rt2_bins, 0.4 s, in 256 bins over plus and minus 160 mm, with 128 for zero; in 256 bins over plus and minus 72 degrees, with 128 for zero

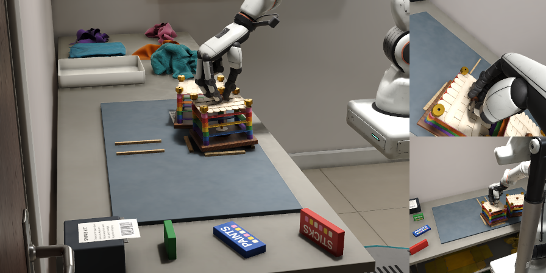R 586 -30 153, -2 4 -100, 100 10 -2, 5, tips 21 52 176, 34 77 178, 9 79 178, -14 59 80, -31 59 73. Base. Camera 981 1706 711, -18 -92 -36, -98 20 0

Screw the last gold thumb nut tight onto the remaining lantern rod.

0 129 127 129 125 127 122 255 128 128 128 128 128 128 128 128 128 127 129 127 128 128 128 128 128 128
